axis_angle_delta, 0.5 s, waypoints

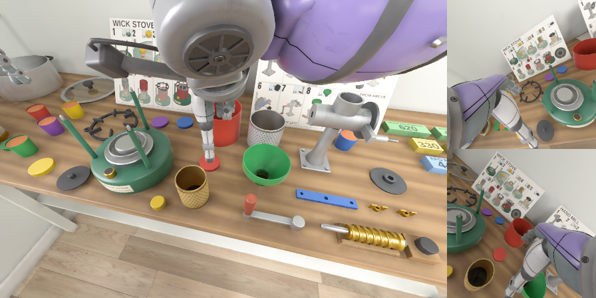R 418 34 1057, 0 0 -100, 100 0 0, 96, tips 15 -12 123, 23 106 124, 6 106 125, -10 40 66. L 414 385 1124, 0 0 -100, -100 -8 0, 96, tips 15 12 123, 23 -106 124, 6 -106 125, -10 -40 66. Base. Head 3 47. Camera 178 4 1269, 68 3 -73, 5 -100 0

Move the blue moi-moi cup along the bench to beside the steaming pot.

right position: 0.0 0.0 0.0; thumb: 0.0 0.0 0.0; index: 0.0 0.0 0.0; middle: 0.0 0.0 0.0; ring: 0.0 0.0 0.0
left position: 0.0 -0.1 0.0; thumb: 0.0 0.0 0.0; index: -0.1 0.0 0.0; middle: 0.0 0.0 0.0; ring: 0.0 0.0 0.0
base: -1.3 -7.8 -0.1
